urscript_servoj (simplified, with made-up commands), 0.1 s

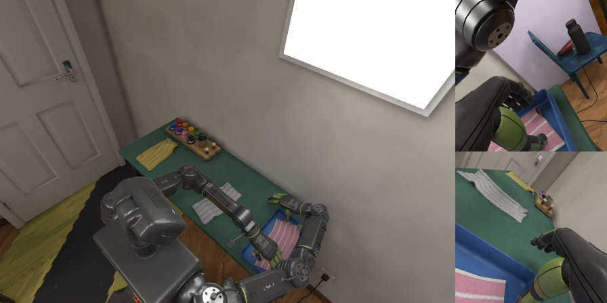R joints 68 26 -61 41 120 -79 -87, 593 -137 37, 0 35 -94, 0 94 35, 96, tips 14 -17 120, 21 104 125, 4 106 126, -13 106 122, -28 103 103. L joints 73 1 -91 91 71 -36 3, 349 -244 48, 1 -28 -96, -1 96 -28, 52, tips 15 -13 124, 21 -80 126, 4 -81 126, -12 -81 122, -27 -83 109. Torso joints 333. Base. Camera -62 -336 1076, 54 44 -72, 67 -74 5
right: servoj([1.1864, 0.4490, -1.0681, 0.7205, 2.1008, -1.3749, -1.5111])
right: rq_move(0)
right: set_thumb([0.014, -0.017, 0.120])
right: set_index([0.021, 0.104, 0.125])
right: set_middle([0.004, 0.106, 0.126])
right: set_ring([-0.013, 0.106, 0.122])
right: set_little([-0.028, 0.103, 0.103])
left: servoj([1.2792, 0.0169, -1.5928, 1.5961, 1.2325, -0.6250, 0.0471])
left: rq_move(117)
left: set_thumb([0.015, -0.013, 0.124])
left: set_index([0.021, -0.080, 0.126])
left: set_middle([0.004, -0.081, 0.126])
left: set_ring([-0.012, -0.081, 0.122])
left: set_little([-0.027, -0.083, 0.109])
set_torso([0.333])
set_base([0.000, 0.000, 0.0000])

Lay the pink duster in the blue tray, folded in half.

right: servoj([1.1914, 0.4602, -1.0630, 0.7448, 2.1004, -1.3764, -1.4921])
right: set_thumb([0.014, -0.016, 0.120])
right: set_index([0.021, 0.106, 0.125])
right: set_ring([-0.012, 0.106, 0.122])
right: set_little([-0.028, 0.104, 0.102])
left: servoj([1.2741, 0.0108, -1.5955, 1.5931, 1.2229, -0.6237, 0.0533])
left: set_thumb([0.015, -0.014, 0.124])
left: set_little([-0.027, -0.083, 0.110])
